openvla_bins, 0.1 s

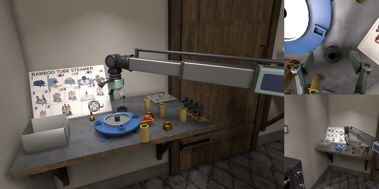R -138 44 999, 3 96 29, -73 -18 66, 80. Base. Camera 430, -5 -95 -31

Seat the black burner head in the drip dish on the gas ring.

131 130 132 128 128 128 214 128 128 128
